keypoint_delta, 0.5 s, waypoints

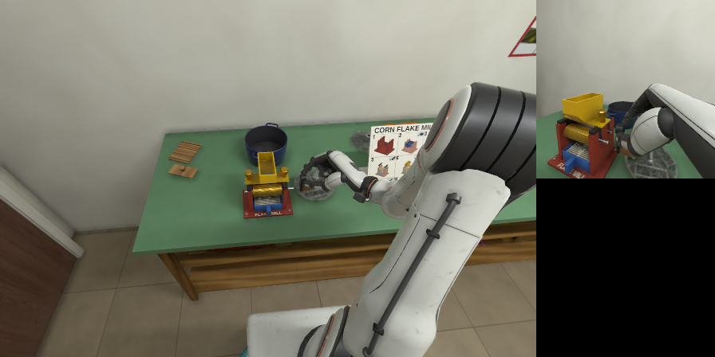R 130 625 568, -70 67 24, -14 -46 88, 5, tips 22 48 176, 22 85 177, 10 64 89, -15 61 80, -31 59 73. Base. Head -5 48. Camera 767, 0 74 67, 100 0 0

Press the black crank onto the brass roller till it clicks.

R494548490490487510494492501t502519494i503482494m500500500r500500500l501499500
